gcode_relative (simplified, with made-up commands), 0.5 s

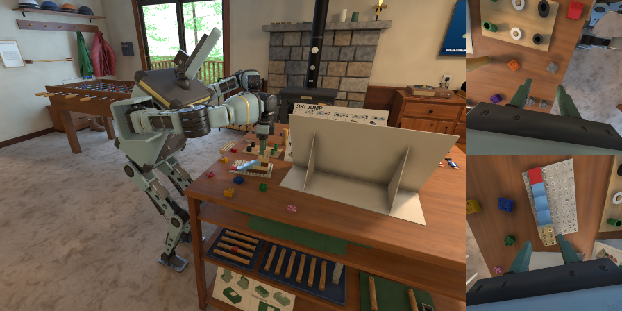R 571 -64 123, -1 0 -100, -17 99 0, 50. L 396 290 147, 0 0 -100, -100 -2 0, 50. Base. Camera 829 -972 540, -36 83 -43, 92 40 0

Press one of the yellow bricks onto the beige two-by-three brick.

T1 G91 G1 X-32.0 Y-97.8 Z22.7 A0.0 B-0.1 C0.6 S50.5
T2 G91 G1 X-0.1 Y0.5 Z0.0
